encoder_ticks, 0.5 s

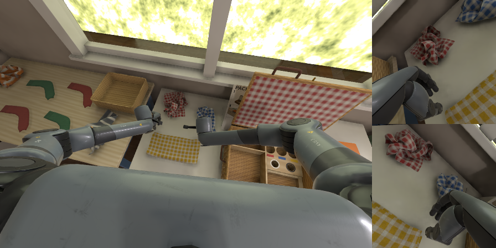R joints 48 28 -102 82 25 -57 104, 457 -47 810, -28 -2 -96, 95 -13 -27, 26, tips 17 26 124, 25 68 124, 6 68 125, -13 40 66. L joints 24 47 -70 84 25 -42 55, 486 237 809, -27 8 -96, -95 12 28, 26, tips 16 -26 124, 25 -68 125, 6 -68 125, -13 -40 67. Torso joints 866. Base. Head 6 63. Camera 114 6 1601, 45 5 -89, 10 -99 0
2589,2369,893,2980,2337,1401,3228,26,17,26,124,25,68,124,6,68,125,-13,40,66,2324,2585,1251,3000,2335,1566,2677,26,16,-26,124,25,-68,125,6,-68,125,-13,-40,67,866,0,0,2048,2114,2764

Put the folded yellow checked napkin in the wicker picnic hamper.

2608,2442,891,3143,2235,1290,3308,42,17,17,124,26,75,124,6,76,125,-13,40,65,2266,2684,1294,3168,2210,1545,2772,42,16,-18,124,26,-76,125,6,-76,125,-13,-40,67,867,0,0,2048,2113,2764
